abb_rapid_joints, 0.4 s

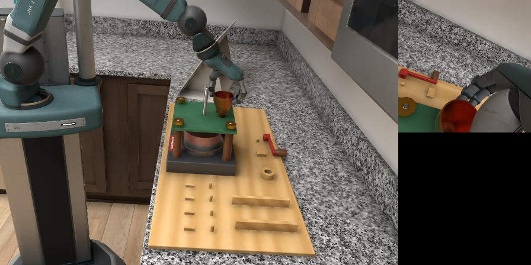R joints -69 17 104 24 19, 240 538 1133, -19 5 -98, 59 80 -8, 50, tips 15 10 124, 24 74 125, 6 76 125. Torso joints 700. Base. Camera 1142 134 1556, -82 30 -49, 31 95 8
MoveAbsJ [-68.9,17.3,104.3,24.4,19.4], vmax, fine, tool0;
g_MoveTo 50.3;
Set_thumb [15.2,9.9,124.5];
Set_index [23.7,74.3,125.3];
Set_middle [6.2,76.0,125.0];
Set_torso [699.9];
Set_base [0.0,0.0,0.0];

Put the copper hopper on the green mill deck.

MoveAbsJ [-68.7,17.5,104.2,24.2,19.2], vmax, fine, tool0;
g_MoveTo 35.3;
Set_thumb [15.7,24.8,123.4];
Set_index [22.9,67.6,124.3];
Set_middle [6.1,70.1,124.1];
